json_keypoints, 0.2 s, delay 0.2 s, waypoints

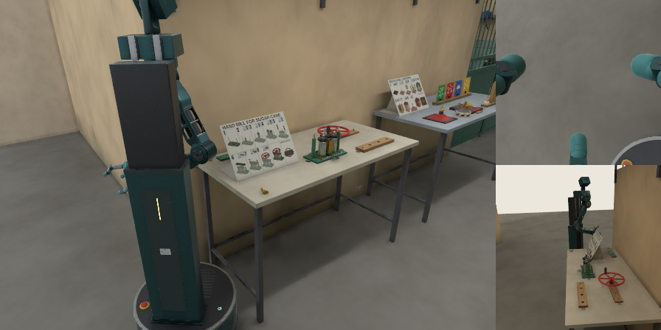R 82 290 76, 1 82 -58, 39 -53 -75, 102, tips 0 -59 153, 51 30 153, -51 30 152. Base. Camera -1308 -468 797, 91 8 -41, 8 -100 -3
{"arm": {"points": [80.9, 191.4, 145.0, 58.4, 322.1, 121.8, 106.3, 257.1, 30.3], "thumb": [0.0, -59.2, 152.6], "index": [51.3, 29.6, 152.7], "middle": [-51.5, 29.7, 152.4]}, "base": [0.0, 0.0, 0.000]}

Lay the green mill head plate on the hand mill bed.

{"arm": {"points": [102.9, 220.6, 150.6, 67.4, 343.0, 106.8, 157.6, 286.3, 46.5], "thumb": [0.0, -59.4, 152.6], "index": [50.9, 29.1, 152.7], "middle": [-50.8, 29.1, 152.3]}, "base": [-0.1, 0.0, -0.001]}
